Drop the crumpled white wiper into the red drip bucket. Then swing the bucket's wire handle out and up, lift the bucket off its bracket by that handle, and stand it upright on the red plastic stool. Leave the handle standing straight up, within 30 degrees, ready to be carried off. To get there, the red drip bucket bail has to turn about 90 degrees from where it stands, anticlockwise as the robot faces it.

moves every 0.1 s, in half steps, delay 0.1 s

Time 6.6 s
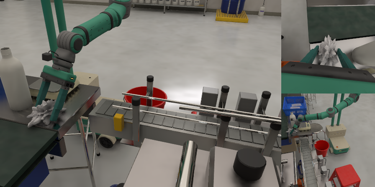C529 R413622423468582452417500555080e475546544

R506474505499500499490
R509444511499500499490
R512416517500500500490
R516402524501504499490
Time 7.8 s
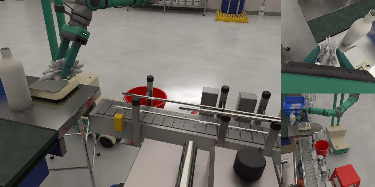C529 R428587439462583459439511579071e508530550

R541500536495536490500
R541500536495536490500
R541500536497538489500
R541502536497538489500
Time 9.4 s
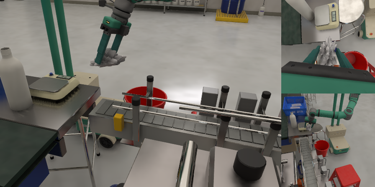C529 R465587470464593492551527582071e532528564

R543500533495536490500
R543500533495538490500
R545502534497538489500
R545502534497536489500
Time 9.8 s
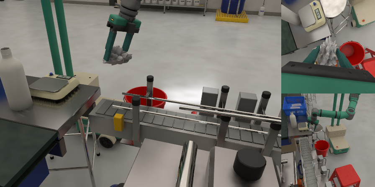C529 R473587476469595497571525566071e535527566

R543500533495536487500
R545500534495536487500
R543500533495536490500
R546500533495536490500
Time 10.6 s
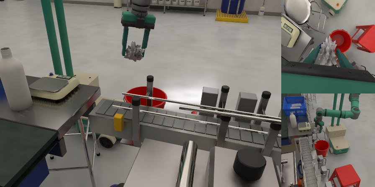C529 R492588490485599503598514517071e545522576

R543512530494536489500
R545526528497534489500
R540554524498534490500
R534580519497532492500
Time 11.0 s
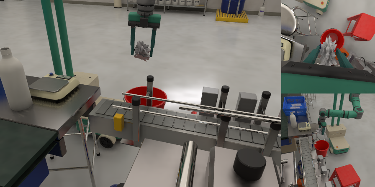C529 R502591497494600502599506490071e550521582

R526600511496522493500
R514606502497514494500e497560509
R504608496
R498602493
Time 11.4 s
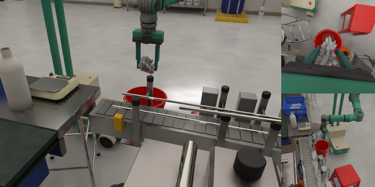C529 R508614499500600501596501471071e551534585

R498580493
R498556496
R500528497
hold
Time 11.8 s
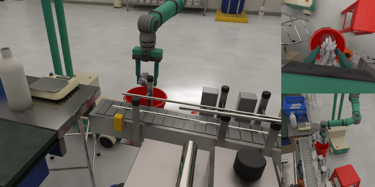C529 R507629498500600501596500471071e548540584

R500500500
hold
R500504500
R500522497
R498542496
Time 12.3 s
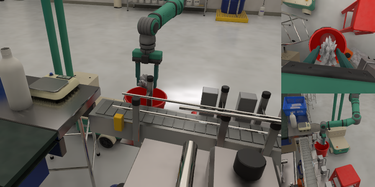C529 R507630498500600500596500471071e548541584

R497560494
R497566494
R498558496
R500542497497502500535e490528502
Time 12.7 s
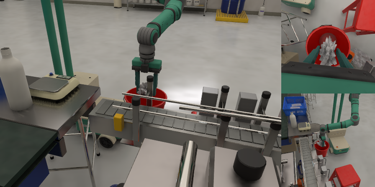C529 R507643497500600501596500472071e544548582

R499522499
hold
R501500499
hold
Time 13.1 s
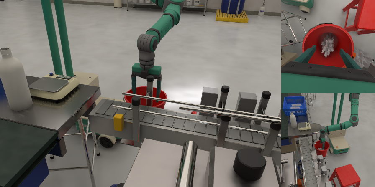C529 R507647496500600500596500471106e543550583

hold
hold
R496474502498500496487
R490448502498500490466
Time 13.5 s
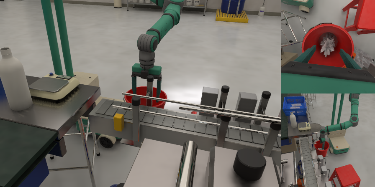C529 R507647496500600500596500471106e543550583

R480426501495500485500
R466422504495500479487
R459442508491498472500e486460468
R451472514491498469492e471478461
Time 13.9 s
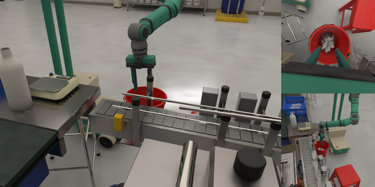C529 R501632497514599495595486471061e543539578

R448490517491500466500e458488452
R445496517492500465492
R442500517492500465500
R442500517491500466496
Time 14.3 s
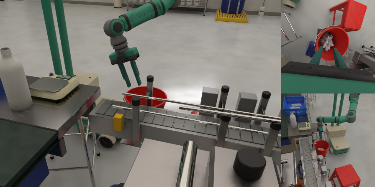C529 R490630500538592489588461474045e533537566

R451506517489500468500
R461512512491500469500
R473518508494500472500e428506457
R486522503494500475500e432496461
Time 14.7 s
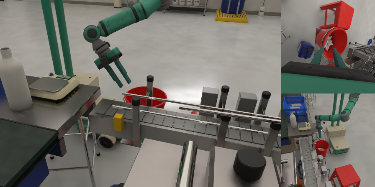C529 R480632503558580482576439477041e517538556

R494524500494500478500e441504469
R499524501495500479500
R499526501494500480500
R497526500494500480500
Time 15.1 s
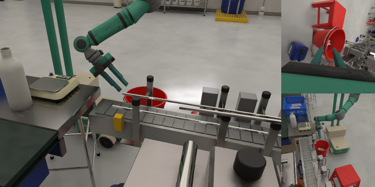C529 R479637504571568479565426481041e505541551

R496524502495500482500
R499518501495500485500
R499512501
R500504500
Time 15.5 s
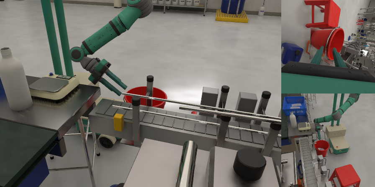C529 R479641504578558477555418484041e497546549

hold
hold
R514506497
R527512495501500499500
R529512492
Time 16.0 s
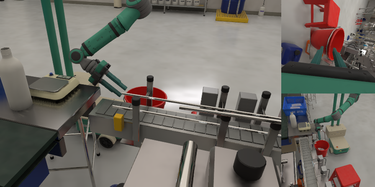C529 R481643503578558477555418484041e499546550

R522510494
R510498495
R504484498
R504472498
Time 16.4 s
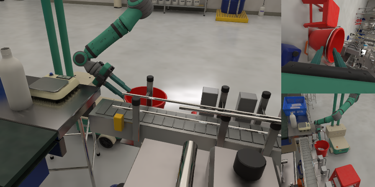C529 R484643502579557477555418483041e500545550

R506468500e518484501
R508468500
R511468497
R515470495
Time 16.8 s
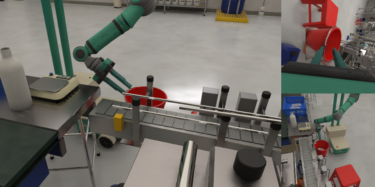C529 R486637502578557477555418483041e504540550

R518474495
R513482495499500499500
hold
hold
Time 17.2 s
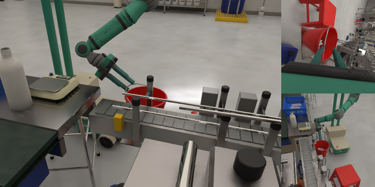C529 R489632501579557477555418484041e506537550

R500500500500500500460
hold
hold
hold
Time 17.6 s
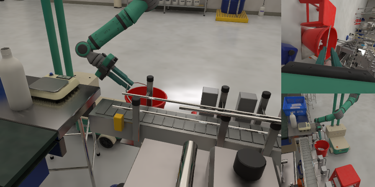C529 R489632501579557477555418484004e506537550

R500500500501502501500
R504494498502500510500
R511486497505500518500
R515482495508500527500
